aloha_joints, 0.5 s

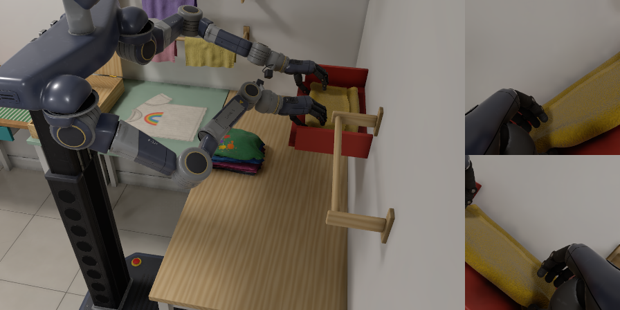R joints -11 64 -64 63 -6 -60 66, 656 160 1181, 53 12 -84, 82 17 55, 40, tips 15 20 123, 21 76 125, 4 76 125, -13 75 122, -28 78 109. L joints 67 84 -100 85 24 -21 65, 663 365 1178, 55 0 -84, -84 0 -55, 39, tips 15 -21 124, 21 -75 125, 4 -76 126, -12 -76 122, -27 -78 109. Torso joints 751. Base. Camera 599 -979 1982, -13 75 -64, 99 17 0
[1.170, 1.461, -1.741, 1.483, 0.415, -0.363, 1.143, 0.41, 0.015, -0.021, 0.124, 0.021, -0.075, 0.125, 0.004, -0.076, 0.126, -0.012, -0.076, 0.122, -0.027, -0.078, 0.109, -0.199, 1.125, -1.114, 1.100, -0.100, -1.045, 1.160, 0.42, 0.015, 0.020, 0.123, 0.021, 0.076, 0.125, 0.004, 0.076, 0.125, -0.013, 0.075, 0.122, -0.028, 0.078, 0.109, 0.751, 0.000, 0.000, 0.000]

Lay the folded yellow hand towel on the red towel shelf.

[1.263, 1.397, -1.713, 1.584, 0.336, -0.379, 1.128, 0.49, 0.014, -0.014, 0.125, 0.021, -0.076, 0.126, 0.004, -0.076, 0.125, -0.012, -0.076, 0.122, -0.027, -0.078, 0.109, -0.180, 1.075, -1.134, 1.207, -0.167, -1.107, 1.191, 0.54, 0.015, 0.009, 0.124, 0.021, 0.075, 0.125, 0.004, 0.076, 0.125, -0.013, 0.075, 0.122, -0.028, 0.078, 0.110, 0.751, 0.000, 0.000, 0.000]
